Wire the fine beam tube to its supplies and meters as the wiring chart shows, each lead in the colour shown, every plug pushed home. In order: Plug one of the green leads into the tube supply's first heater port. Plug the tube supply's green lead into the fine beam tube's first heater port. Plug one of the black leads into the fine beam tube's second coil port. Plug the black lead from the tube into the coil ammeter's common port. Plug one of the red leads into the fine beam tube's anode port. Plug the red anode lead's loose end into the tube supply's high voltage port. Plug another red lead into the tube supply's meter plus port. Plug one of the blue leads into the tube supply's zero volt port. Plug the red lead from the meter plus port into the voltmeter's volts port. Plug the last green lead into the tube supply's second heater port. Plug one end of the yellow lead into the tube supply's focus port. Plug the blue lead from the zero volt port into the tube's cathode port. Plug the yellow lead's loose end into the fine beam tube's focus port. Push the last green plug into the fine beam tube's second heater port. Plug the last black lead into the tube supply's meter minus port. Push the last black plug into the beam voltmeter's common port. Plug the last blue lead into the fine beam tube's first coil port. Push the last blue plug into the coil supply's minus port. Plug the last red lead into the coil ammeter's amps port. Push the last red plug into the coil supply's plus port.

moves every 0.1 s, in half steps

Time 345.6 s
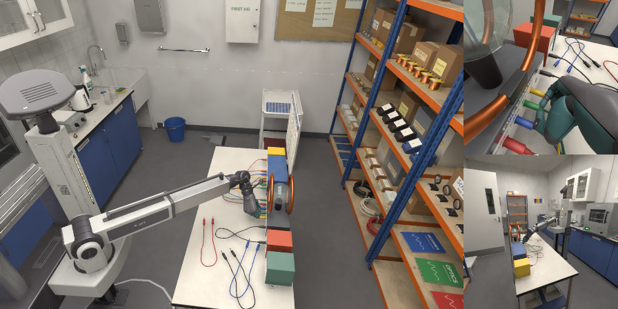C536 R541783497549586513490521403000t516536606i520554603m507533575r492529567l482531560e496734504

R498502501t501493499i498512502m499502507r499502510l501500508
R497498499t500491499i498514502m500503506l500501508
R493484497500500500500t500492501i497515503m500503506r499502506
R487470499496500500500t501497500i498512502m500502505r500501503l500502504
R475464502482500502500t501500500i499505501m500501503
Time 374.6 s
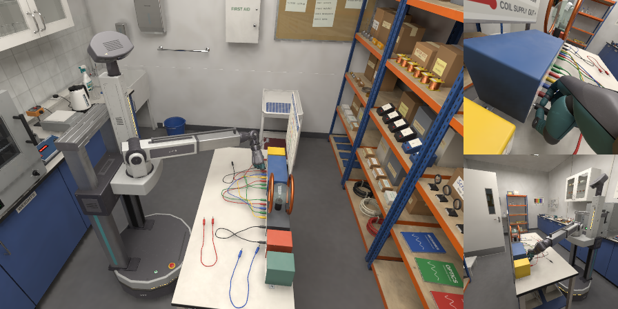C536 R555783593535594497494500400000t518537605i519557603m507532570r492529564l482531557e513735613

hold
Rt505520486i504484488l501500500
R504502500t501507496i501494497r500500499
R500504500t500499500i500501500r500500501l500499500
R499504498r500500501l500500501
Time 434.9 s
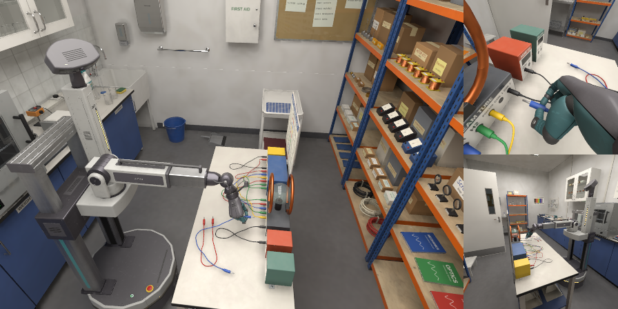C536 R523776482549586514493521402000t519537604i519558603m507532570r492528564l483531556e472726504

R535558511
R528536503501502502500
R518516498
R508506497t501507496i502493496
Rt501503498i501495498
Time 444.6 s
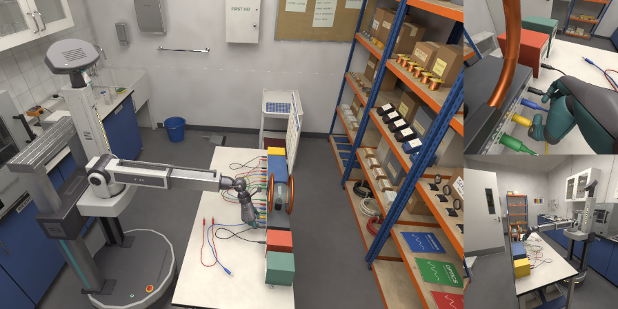C536 R538783482549586513490521403009t517526605i518567605m507533581r492530574l482530565e489734505

Rt500505499i501497500
Rt500505500i501496500l500501503
Ri501496500
Ri500496500
Rt499502500i500496500
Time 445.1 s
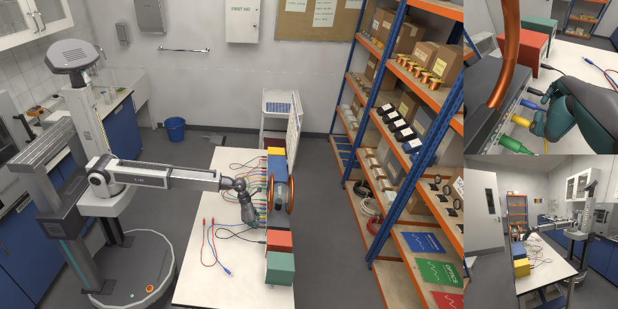C536 R538783482549586513490521403002t518532604i519562604m506536587r491532578l482532570e489734505

Rt499502500i500495499
Rt500503500i501495499
Rt500503500i501495499
Rt500504500i500495499
Ri500496499
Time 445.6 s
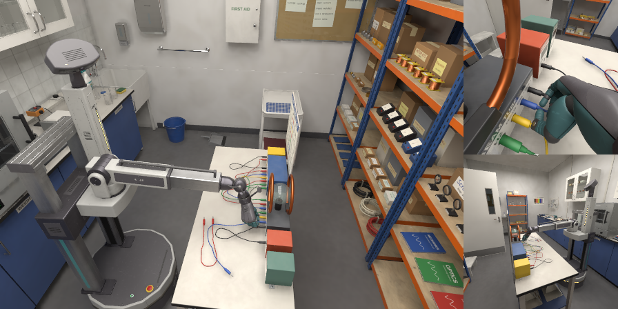C536 R538783482549586513490521403000t517536604i519555603m506536587r491532578l482532570e489734505

Rt500504500i501495499
Ri501495498
R504502500t501502498i501497498m500500499
R509502499t501504497i501496497m500499497r500499497l501500498
R512502500t501505497i501495497m501499496r500499496l501500497
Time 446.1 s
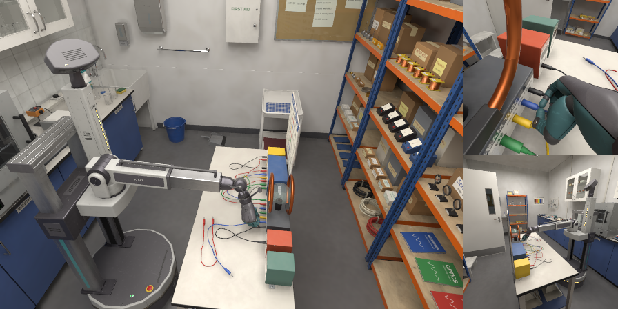C536 R538783482549586513490521403000t517538604i520553602m506536585r491531577l482532569e489734505

R513502499t501506497m501498496l501499497
R518504498t501506496i500494496m500499496r500499496l501499497
R521506499t501507496m500499496r500499496l501500497
R521506499t502508496i501493496r500499496
hold
Rt503509495i502492495m500499498r500500496l501500499
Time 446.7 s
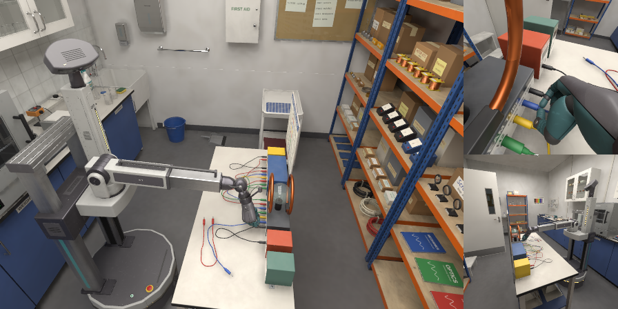C536 R539783482549586513490521403000t516538604i520553602m507535580r491530572l482532564e490734505

hold
Rt503510494i502491494m500499497r500500496l501500498
hold
R518506498t503511494i502490494m500499497l501500499
R509506499t502506496i501495497m500500501r500500501l501500501
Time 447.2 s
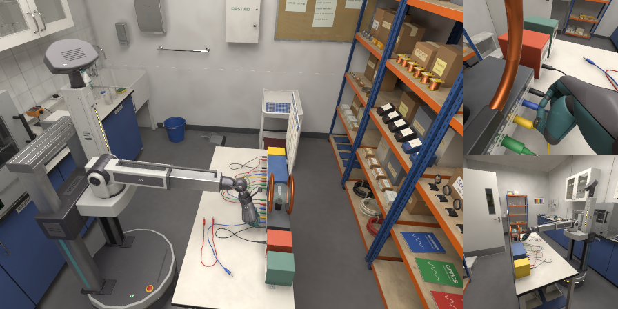C536 R539783482549586513490521403000t516538604i520553602m507534577r492530569l482531562e490734505

R500506500t501498500i499506501m500501503r500501503l500500502
R498504501t500491500i498513503m500500507r500502505l500500506
R497500499t501490501i498515503m500501507r499502505
R493484500498500501500t501490502i498513503m499503508l500501503
R486470500494500502500t501496500i498509502m499502505r500500502l500501502
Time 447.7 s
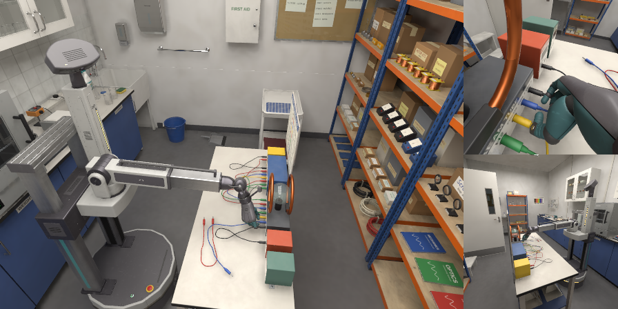C536 R538783482549586513490520403004t517530604i518564604m507534584r491532575l482531567e489733505

R475464502483500504500i499504501r500500501l500501502
R466466503473500503500i500499500m500501500r500500501
R471476502475500502500m500500499r500500501l500501502
R481486503482500502500i501497500
R491494501i500498500r500499501
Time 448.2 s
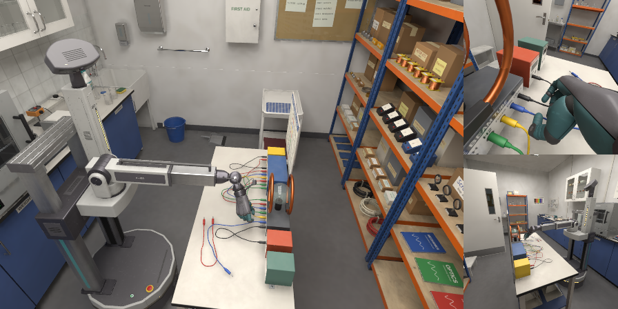C536 R531775482547588498490503401010t518528604i517569605m506536587r491532577l482532569e482730513

hold
hold
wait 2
R501502497
R501502497498500501500
hold
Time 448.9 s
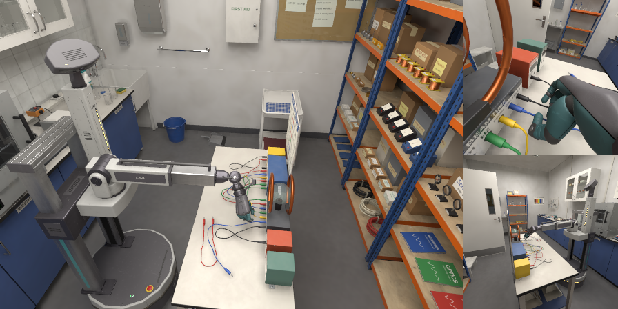C536 R530775482546588495490500400009t518528604i517568605m506536587r491531578l482533569e482730513

hold
R490500480500506500500
R477502460500514500500
R462502434501524502500
R448502412502532503500
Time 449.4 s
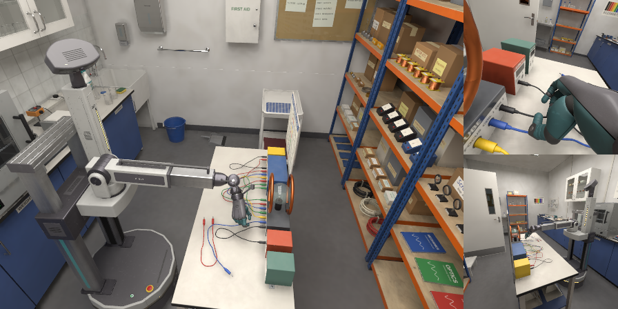C536 R524775471545589490477500403009t518528604i517568605m506536587r491531578l482533569e480730508

R441502400500536504500
R439502397500538504500
R438502395503538505500
R438502395503538505500
R438502395500538504500
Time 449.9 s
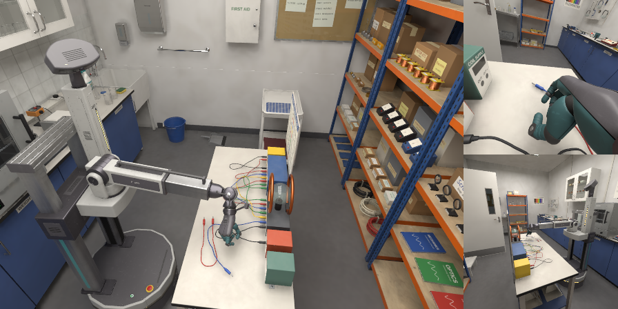C536 R506775442536591477445501417009t518528604i517568605m506536587r491531578l482533569e477730487

R440506398500536504500
R448516412500526504500
R458524427499516503500
R472524449501508502500
R483518470
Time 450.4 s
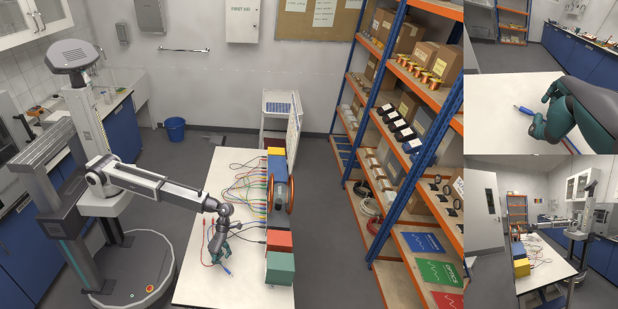C536 R494780423530592473431501427009t518528604i517568605m506536587r491531578l482533569e473733468

R493510485
hold
hold
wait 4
R501500502
hold
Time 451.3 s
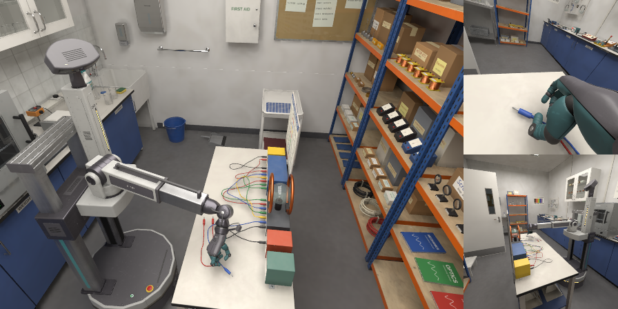C536 R494781422529592472431500428009t518528604i517568605m506536587r491531578l482533569e473734467

hold
hold
R509512492498502497500t500503500i501497499l501500501
R517524486497502492500t500502500r500500499
R522536483496502491500t500501500i500499500r500501500
